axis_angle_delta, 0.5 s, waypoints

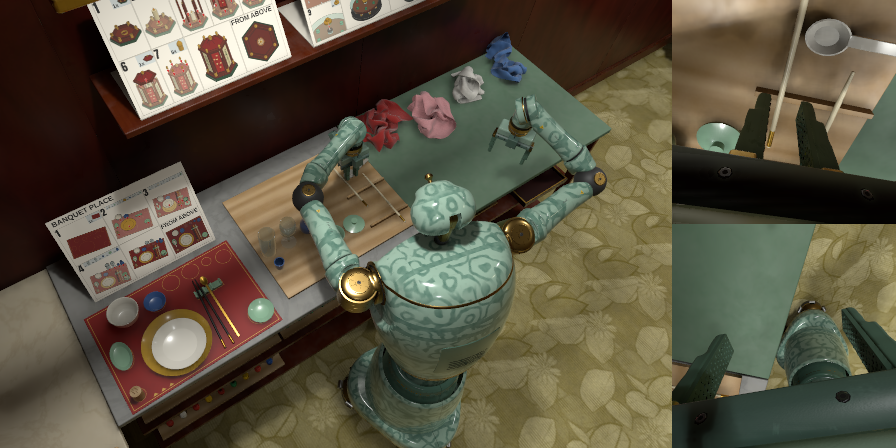R 413 -416 233, 1 0 -100, -76 -66 -1, 99. L 600 50 101, -8 -1 -100, 21 -98 -1, 24. Base. Camera -455 572 1627, 49 -22 -84, -36 -93 3

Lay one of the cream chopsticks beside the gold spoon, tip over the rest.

right position: 0.0 0.0 0.0
left position: -0.1 0.1 -6.9; rotation: 0.08 0.27 -0.96 0.4
base: 0.0 0.0 0.0
